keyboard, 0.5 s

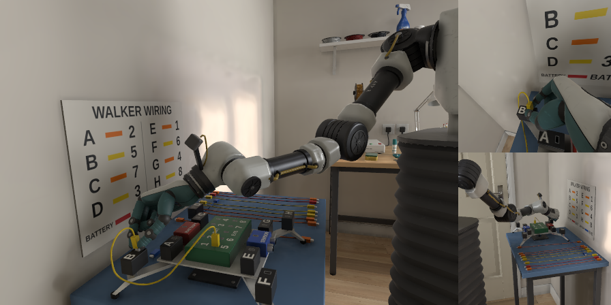R -172 233 457, -30 70 -65, -92 -3 39, 0, tips 20 36 123, 16 57 125, 7 45 63, -10 43 56, -22 42 51. Base. Camera 324, -1 16 99, 100 4 0

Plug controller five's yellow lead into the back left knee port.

> d1 f7 q2 thumb -1 0 1 index 1 -1 -1
